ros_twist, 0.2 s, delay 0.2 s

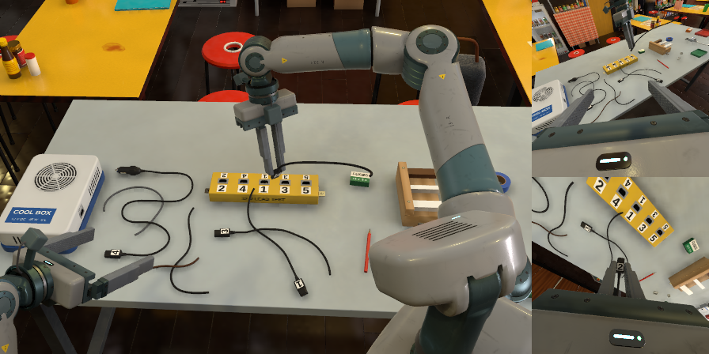R 583 -338 984, -25 11 -96, -39 -92 -1, 19. L 608 77 1073, 12 -87 -48, -99 -15 2, 128. Camera -11 384 1836, 47 -55 -69, -77 -63 -3

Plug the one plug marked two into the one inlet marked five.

right_twist: {linear: {x: 0.014, y: -0.122, z: -0.060}, angular: {x: 0.26, y: 0.40, z: -0.53}}
right_gripper: {position: 0.000}
left_twist: {linear: {x: 0.000, y: 0.000, z: 0.000}, angular: {x: 0.00, y: 0.00, z: 0.00}}
left_gripper: {position: 0.128}
